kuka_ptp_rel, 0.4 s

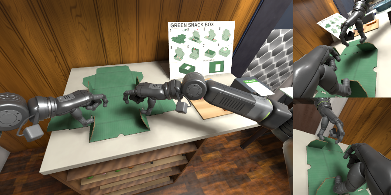R joints 78 56 -67 117 93 -36 -4, 482 -71 78, 10 45 -89, 49 75 44, 33, tips 17 15 111, 15 82 113, 6 43 74, -10 40 66, -22 39 60. L joints 62 47 -47 117 83 -49 -1, 481 56 78, 10 -45 -89, -49 75 -44, 33, tips 17 -15 111, 15 -82 113, 6 -44 74, -10 -40 66, -21 -39 60. Torso joints 178. Base. Head -14 34. Camera 164 -22 443, 69 -20 -69, -24 -97 4

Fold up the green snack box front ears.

R: PTP_REL {A1 -9.98, A2 -1.99, A3 -0.23, A4 2.49, A5 -30.48, A6 8.76, A7 28.41}
R: GRIP(36.8)
R: SET_thumb({thumb_x -1.9, thumb_y -2.1, thumb_z 0.6})
L: PTP_REL {A1 -10.63, A2 -2.64, A3 0.13, A4 2.65, A5 -20.92, A6 8.65, A7 16.21}
L: GRIP(37.2)
L: SET_thumb({thumb_x -2.2, thumb_y 2.2, thumb_z 0.8})
